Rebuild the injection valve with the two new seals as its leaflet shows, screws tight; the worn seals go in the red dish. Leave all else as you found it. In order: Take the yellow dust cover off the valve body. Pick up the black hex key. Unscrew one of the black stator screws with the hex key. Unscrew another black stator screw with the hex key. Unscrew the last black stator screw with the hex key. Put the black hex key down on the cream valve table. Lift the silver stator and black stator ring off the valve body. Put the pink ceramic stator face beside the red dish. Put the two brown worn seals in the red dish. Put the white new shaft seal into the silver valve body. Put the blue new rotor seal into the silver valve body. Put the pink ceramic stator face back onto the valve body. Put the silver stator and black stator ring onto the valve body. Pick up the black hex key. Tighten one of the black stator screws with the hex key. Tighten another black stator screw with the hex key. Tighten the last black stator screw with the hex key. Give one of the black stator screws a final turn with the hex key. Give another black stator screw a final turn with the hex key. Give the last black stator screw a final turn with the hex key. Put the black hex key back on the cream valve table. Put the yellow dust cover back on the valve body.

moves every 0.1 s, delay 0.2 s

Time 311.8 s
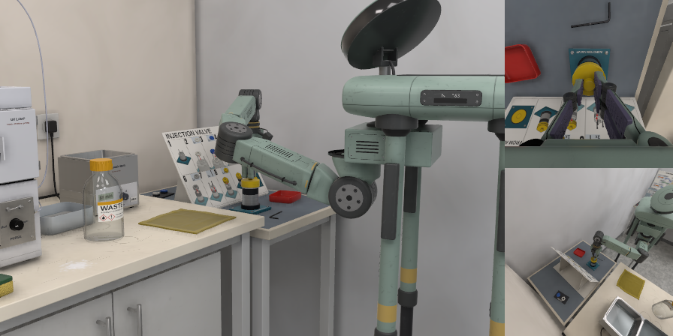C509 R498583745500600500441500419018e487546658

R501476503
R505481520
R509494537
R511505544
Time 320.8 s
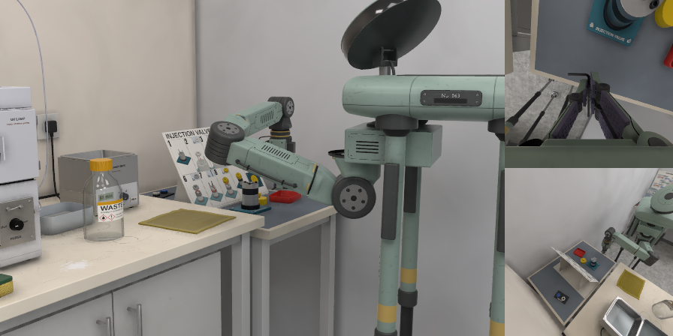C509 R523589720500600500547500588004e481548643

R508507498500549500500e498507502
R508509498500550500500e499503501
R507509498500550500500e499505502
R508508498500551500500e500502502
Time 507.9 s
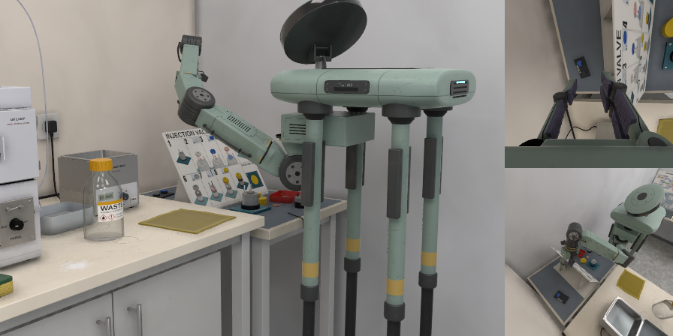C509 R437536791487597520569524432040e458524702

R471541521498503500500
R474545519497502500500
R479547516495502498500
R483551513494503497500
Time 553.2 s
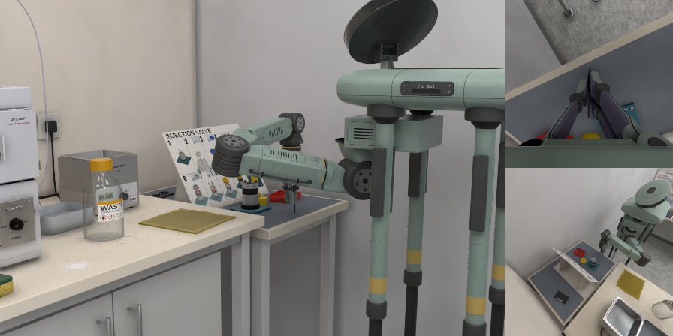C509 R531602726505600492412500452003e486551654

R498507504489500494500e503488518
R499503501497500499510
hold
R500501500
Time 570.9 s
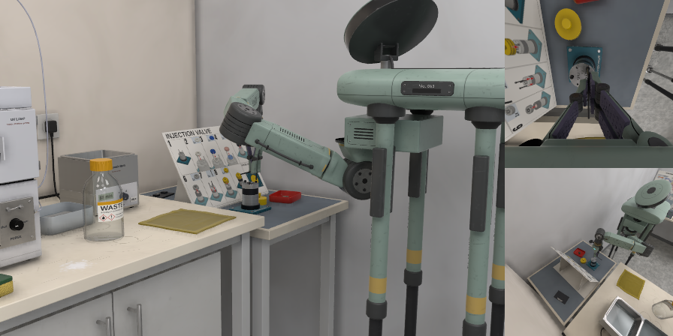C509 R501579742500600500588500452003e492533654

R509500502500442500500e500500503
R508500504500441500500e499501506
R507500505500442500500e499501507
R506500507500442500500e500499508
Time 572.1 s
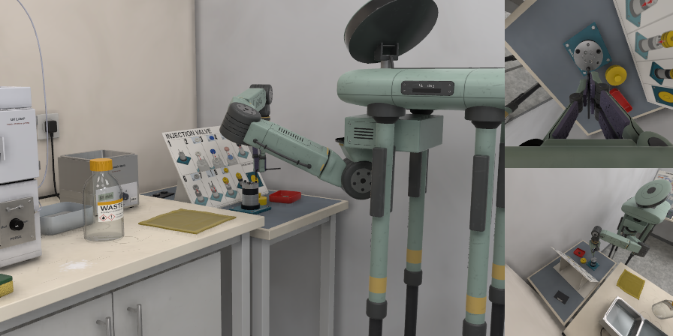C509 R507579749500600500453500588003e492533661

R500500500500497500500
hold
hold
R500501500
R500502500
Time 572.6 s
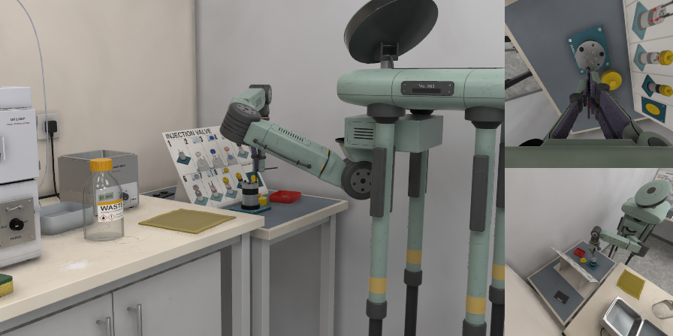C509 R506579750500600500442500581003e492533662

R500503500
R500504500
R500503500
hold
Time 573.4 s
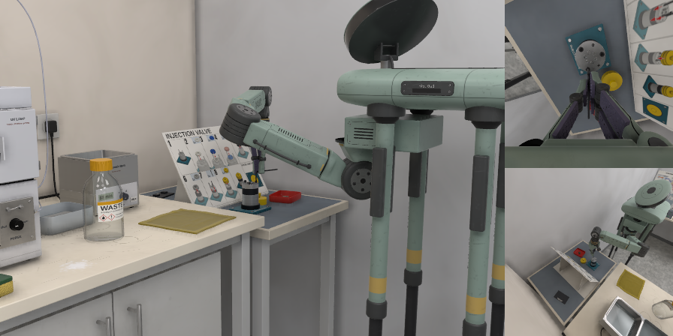C509 R506580749500600500445500583003e491534662

R501500492500554500500e492522499
R499500491500556500500e496511495
R498500492499555500500e498505494
R496500493499555500500e501498493
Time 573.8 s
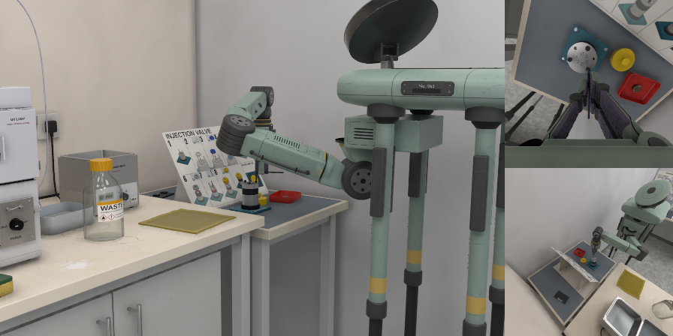C509 R507580746500600501522499598003e488542661

R495500493500555500500e500502494
R494500495500554500500e500500493
R493500496500555500500e501497495
R492500498499556500500e502494496
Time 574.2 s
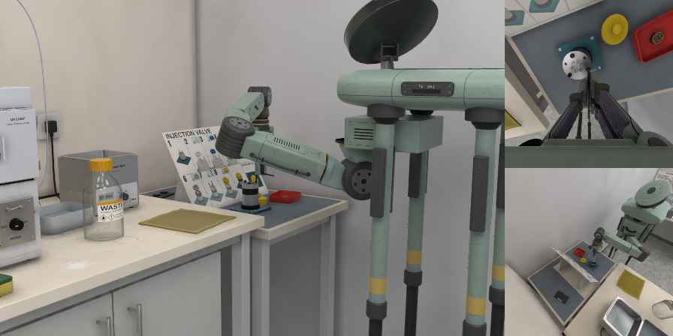C509 R506580743500600500586500551003e488543658

R492500499500555501500e500500498
R492500501500555501500e500500499
R492500502500555500500e498505502
R493500504500556500500e500500503
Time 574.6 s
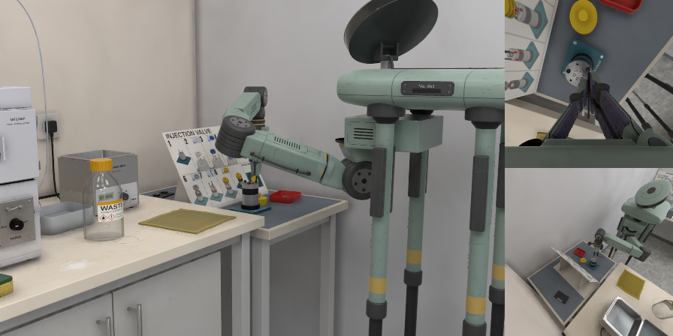C509 R502580742500600500596500472003e488542656

R494500505500556500500e500500505
R495500507500555501500e501497505
R496500508500555500500e500500507
R498500508500556500500e500499507
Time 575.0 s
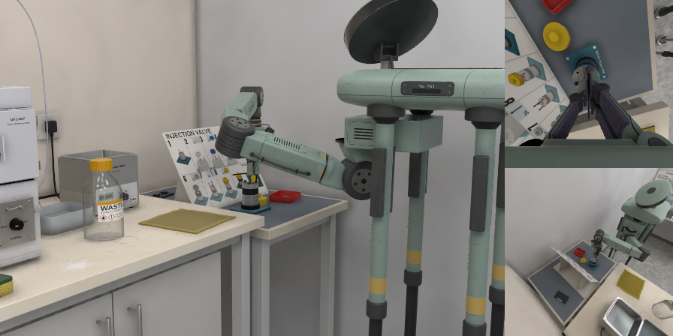C509 R499580744500600500535500406003e488542658

R500500508501555500500e500499507
R502500508501555500500e499504509
R503500508500556500500e501499508
R505500507500554500500e500501507
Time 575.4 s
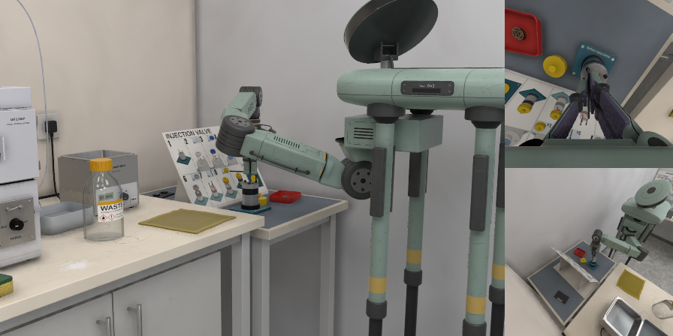C509 R499580748500600500464500407003e488542660

R506500506500555500500e498507508
R507500504500555500500
R507500503500551500500e500501504
R505497501500531500500e503491499
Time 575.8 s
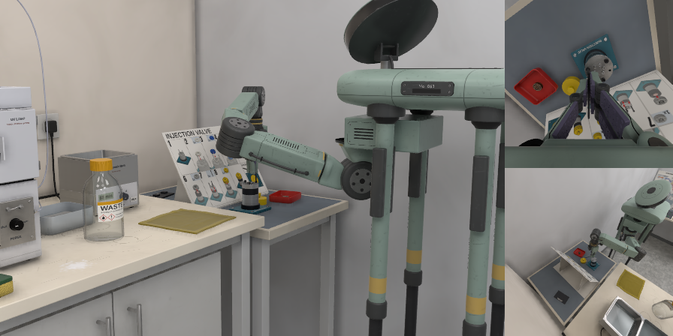C509 R501580751500600500407500463003e488544664

R501495500500505500500e503491498
R496496498500476500500e503490495
R493498497500453499500e504486492
R493499496501444499500e504488491
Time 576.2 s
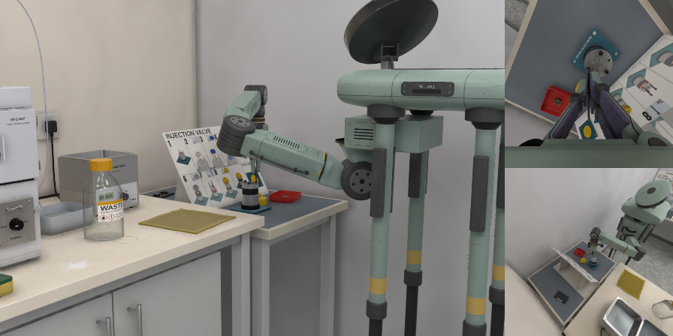C509 R502579751500600500400500492003e488542665

R493500494500442500500e504490490
R495501493500443500500
R496500492500442500500
R499499491500441500500e503493490
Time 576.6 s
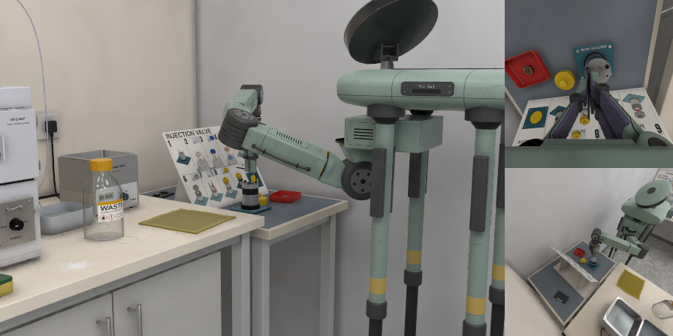C509 R499579748500600500446500416003e491536660

R501500491500441500500e502496490
R502501492500442500500e500501492
R504500492500443500500e500500493
R506500493500442500500e500500494
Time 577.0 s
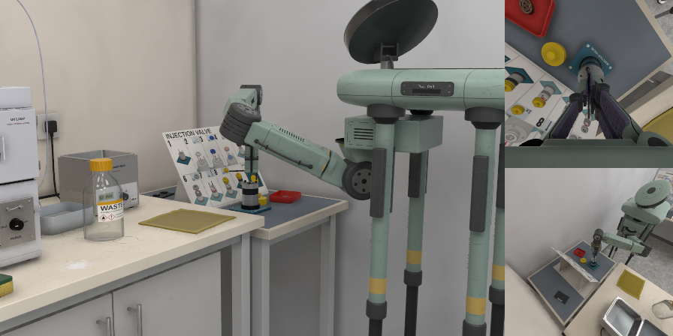C509 R499579745500600500520500402003e492533657

R507499495500442500500e499502496
R508500497500442499500e501499497
R508500498500442499500e502497498
R508500500500441500500e501497500
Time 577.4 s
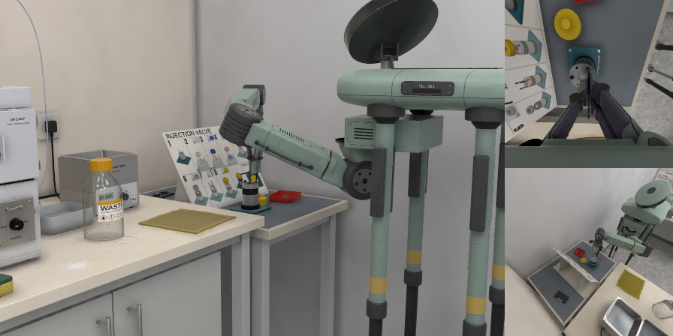C509 R501579742500600500587500451003e492534654

R508500501500442500500e499501503
R508500503500441500500e498504506
R508500505500441500500e500500507
R506500507500442500500e500500509
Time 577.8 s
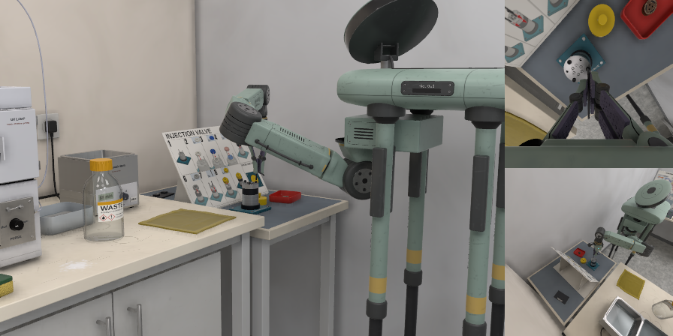C509 R505579742500600500594500535003e492533654

R504500508500442500500e498503510
R502500509500442500500e499501509
R501500509500443500500e501497508
R499500509500441500500e499502508
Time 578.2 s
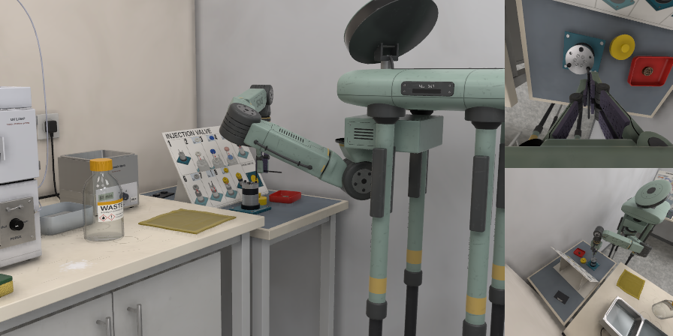C509 R507579746500600500534500594003e492534657

R497500508500444500500e501499506
R497500505500460500500e503494503
R498499503501478500500
R499499501501490500500
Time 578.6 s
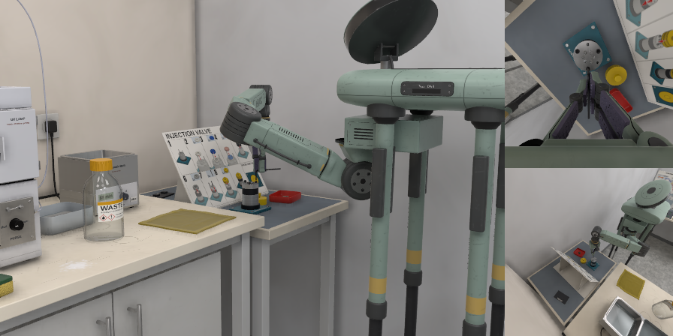C509 R507579749500600500454500589003e492533661

R499501500500497500500
hold
R500500500
hold
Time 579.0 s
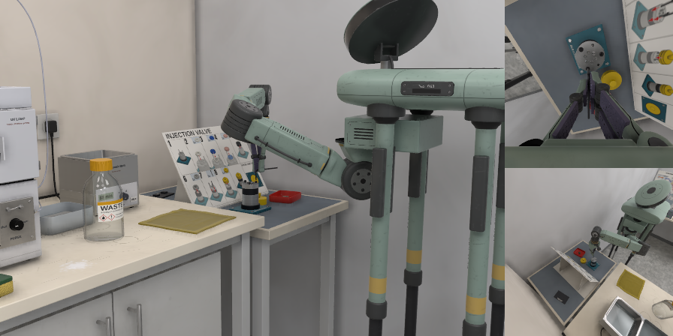C509 R506579750500600500442500582003e493531661

R500501500
R501502500
R501504500
R500504500
hold
R499503500
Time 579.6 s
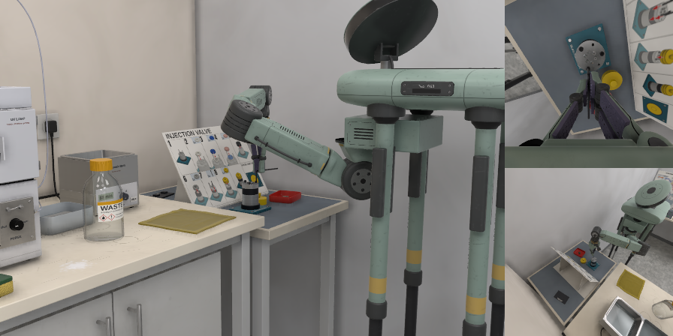C509 R507580750500600500442500582003e493532661

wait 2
R499500500
R499498500
R499500500
R500503500
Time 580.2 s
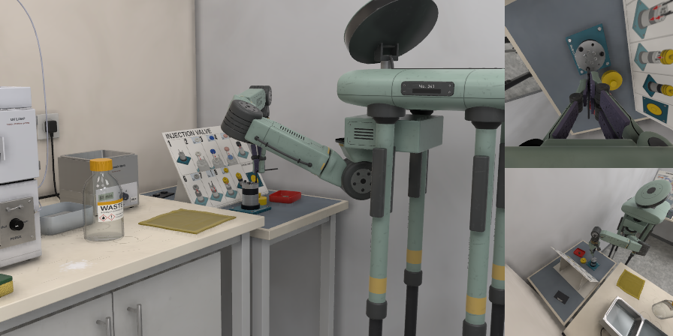C509 R506580750500600500442500582003e493532661

R500504500
hold
hold
hold
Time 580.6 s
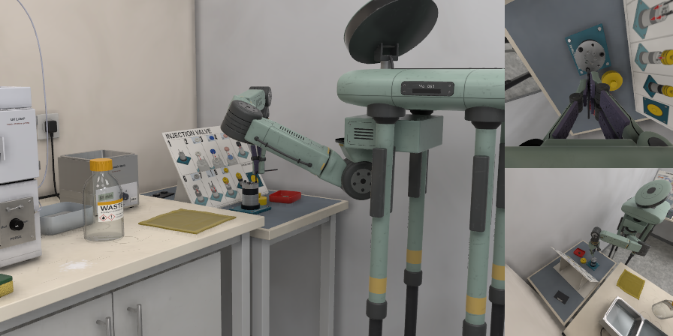C509 R506580750500600500442500582003e492532661

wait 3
R499501500
hold
hold
R501500497500522500500
R503500494500545500500
R502500492500554501500
R501500492500555501500e491522499
R499500492500555500500
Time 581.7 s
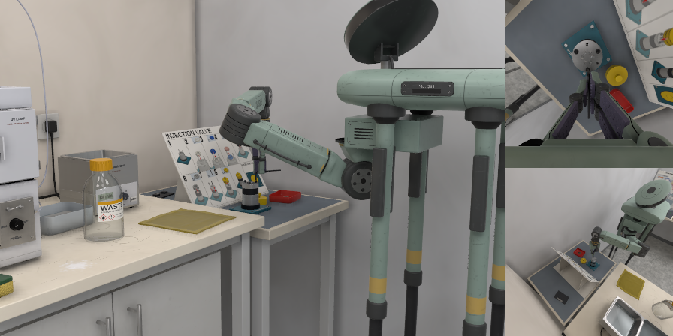C509 R507580748501600500472500596003e491535661

R497500492500556500500e497509495
R495500492500555500500e499503493
R494500493500555501500e501498493
R493501495500556501500e500501495
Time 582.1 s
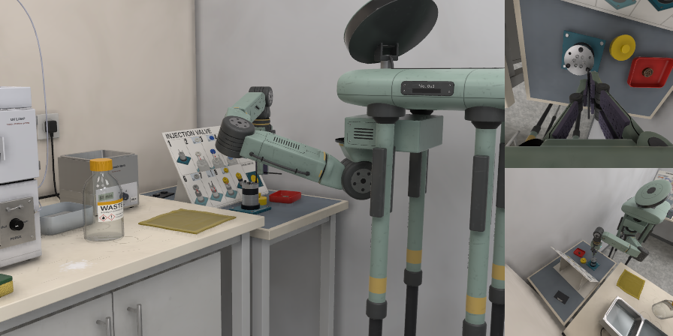C509 R507580744501600500559499581003e488543658

R493501496500555501500e501498495
R492500498500554500500e499502498
R492500499500555500500e501498498
R491500501500556501500e500501501
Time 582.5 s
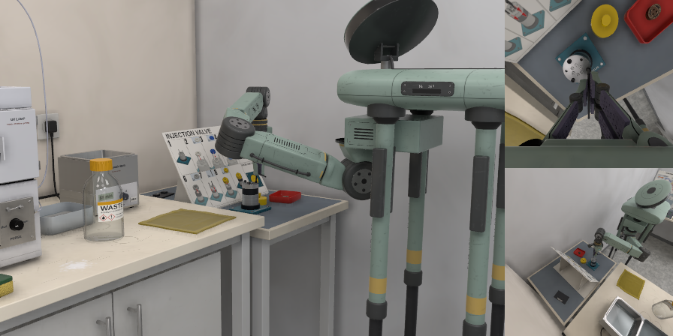C509 R504580742500600500598500521003e488543656

R492500502500554501500e501497501
R493500504500554501500e500499504
R493500505500555501500e501496504
R495500506500555501500e500500506
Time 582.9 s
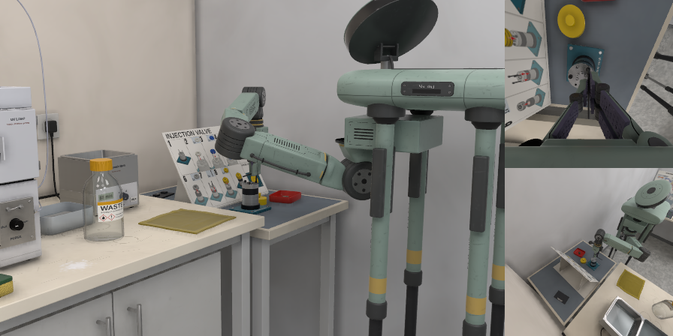C509 R501580743500600500583500444003e488543656

R496500507500555501500e500499507
R498500508500555500500e500499508
R499500508500554500500e499504510
R501500508500555501500e501499508
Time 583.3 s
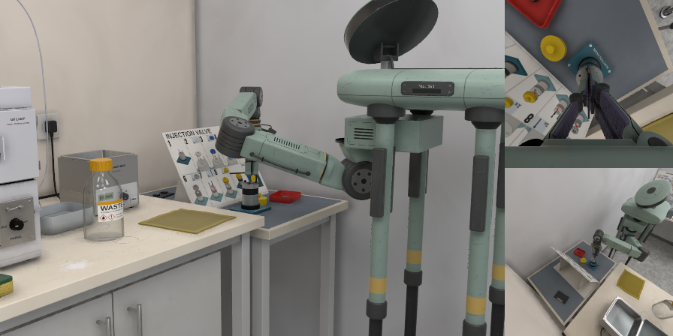C509 R499580745500600500514500401003e488542659

R502500508500555501500e501498507
R504500507500554500500e499503507
R505500506500555500500e500500506
R506500504500555500500e500501504
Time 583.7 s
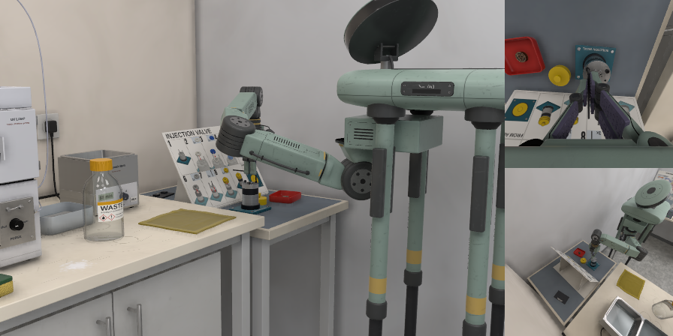C509 R499580749500600500438500421003e488542662

R507500503500552500500e498507505
R504498502500531500500
R501495500500505500500
R496495499501476500500
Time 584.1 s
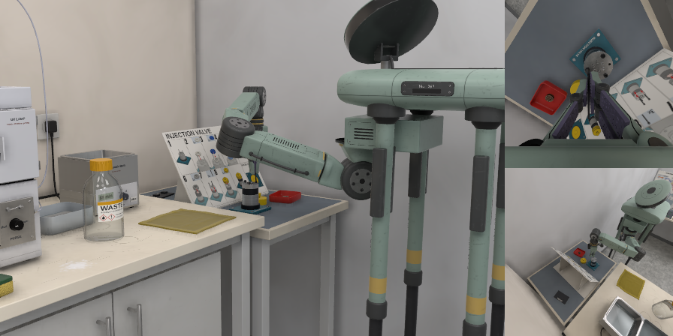C509 R502580751500600500401500490003e488544665

R493498497501454500500
R493500495500444500500
R494500494500442500500
R495500493500441500500e504489489
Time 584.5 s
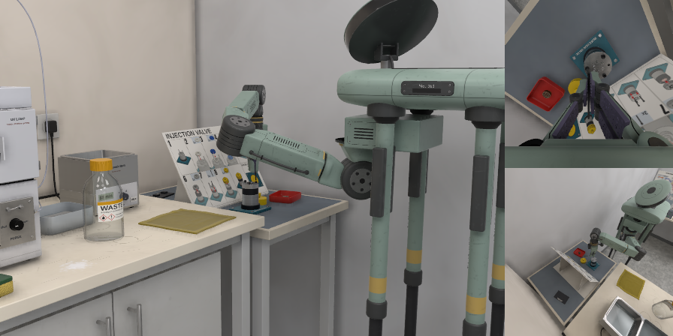C509 R501579750500600500407500464003e488542664

R497500492500441500500
R498500491500441500500
R501499491501442500500e504492488
R503500491500441500500e502497490
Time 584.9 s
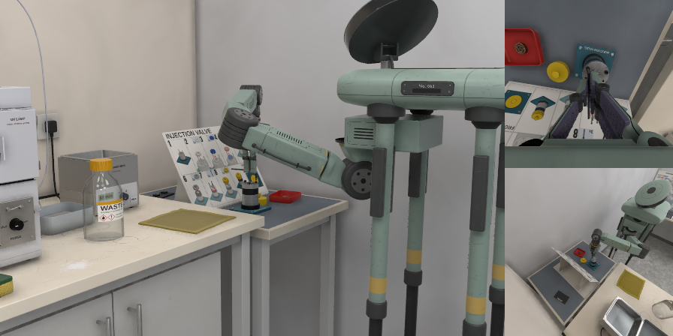C509 R498579748500600500467499406003e491536660

R504501492500442499500e499502493
R505500493500441499500e499502494
R507500495500441500500e500500495
R508500497500443500500e502497498
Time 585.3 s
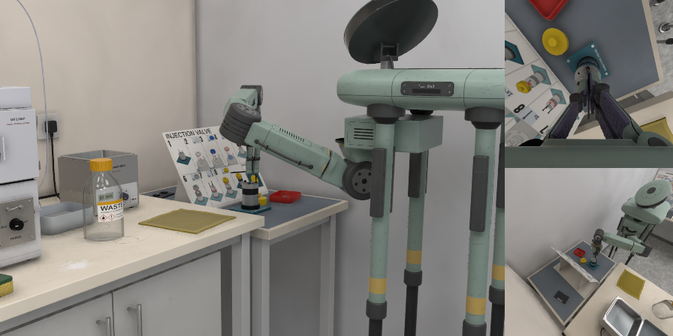C509 R499579744500600500550500413003e492533655

R509500498500442500500e502496498
R508500500500442500500e500500501
R508500502500442500500e500500503
R508500504500443500500e500500505
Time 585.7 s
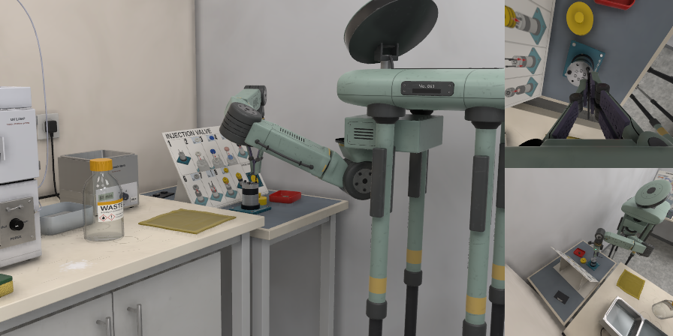C509 R503579742500600500598500483003e492533653

R507499505500441500500e498504508
R506500507500442500500e499501508
R504500508500442499500e499501509
R502500509500442500500e501497508
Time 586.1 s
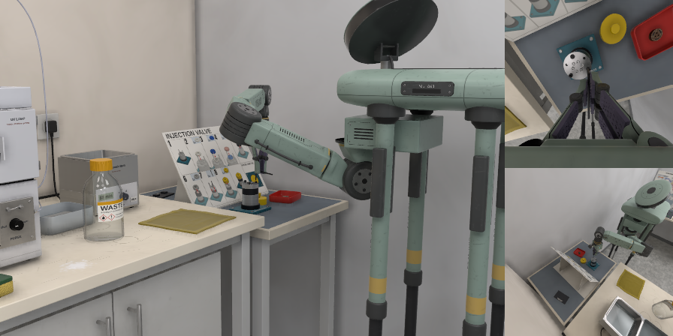C509 R506579743500600500577500564003e492533656

R500500509500442500500e500500509
R499500508500441500500e500500508
R497500507500445500500e498505508
R497500506500460500500e498505506
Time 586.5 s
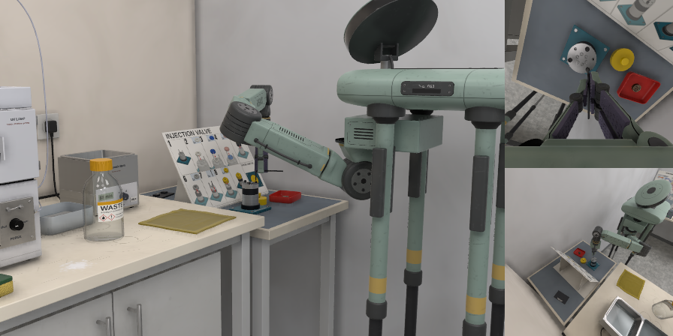C509 R507579747500600500501500600003e492533660

R498500503500477500500e500501503
R499500501500489500500
hold
hold
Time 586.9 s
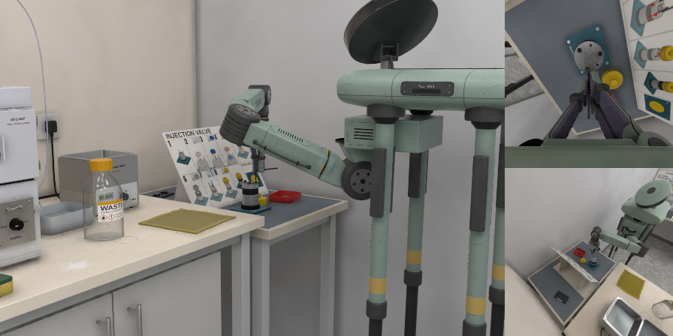C509 R506579750500600500443500582003e492534662

R501501500
R501502500
R500504500
R500504500
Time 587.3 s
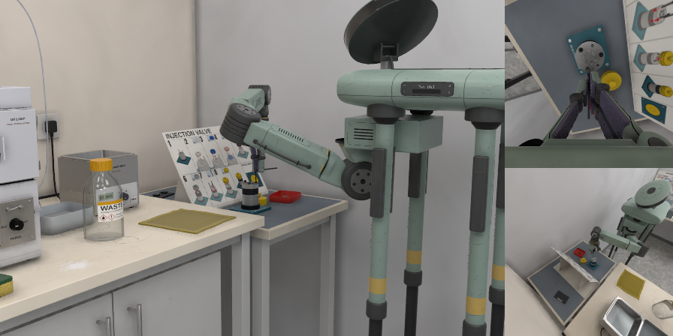C509 R506579750500600500441500581003e492534662

R500503500
hold
hold
R502500497500523500500
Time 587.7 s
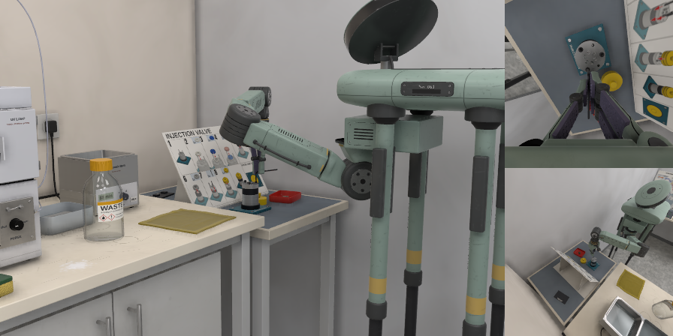C509 R506581750500600500442500581003e491534662

R503500494500547500500
R503500492500557500500
R501500492500557500500
R499500491500557500500e496510494
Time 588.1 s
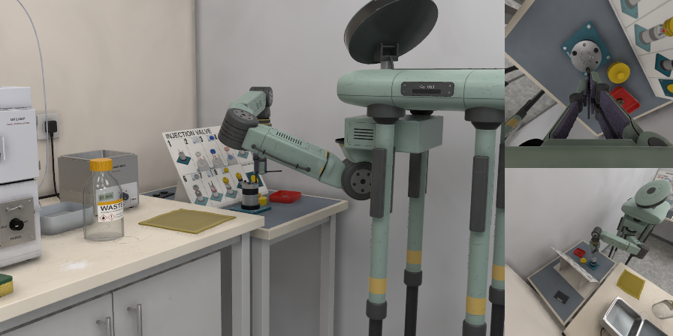C509 R507581748500600500482500598003e490537662

R497500492500557500500e497507493
R496500492500556500500e500500491
R494500493500557500500e501498492
R493500495500557500500e501498493
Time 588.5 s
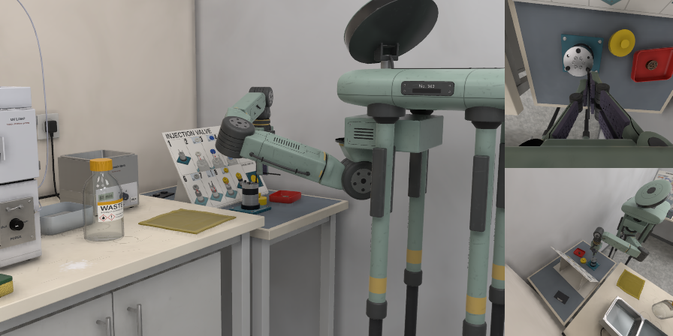C509 R507581744500600500562500579003e488543660

R492500496500558500500e500501496
R492500498500557501500e500500497
R492500500500556501500e499502499
R492500501500556501500e500499500
